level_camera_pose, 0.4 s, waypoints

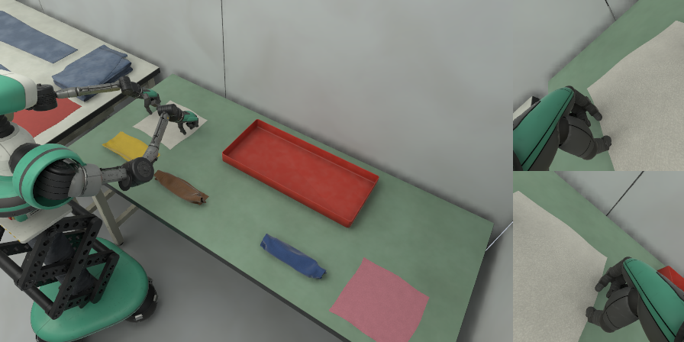R -287 1244 1326, 0 100 1, 60 -1 80, 16, tips 15 25 124, 15 69 125, 7 43 74, -10 40 66, -21 39 60. L -469 1249 1467, 1 100 -2, -60 -1 -80, 16, tips 15 -25 125, 15 -69 125, 6 -44 74, -10 -40 66, -21 -39 60. Base. Camera 1274, 2 76 65, 100 -3 0
R428811581500600501560499580016t500500500i500500500m500500500r500500500l500500500 L383812617501600498440499420016t500500500i500500500m500500500r500500500l500500500 B500500500

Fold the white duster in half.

R428815581499600500561500580016t500500501 L383815617501600498440499420016i499500500
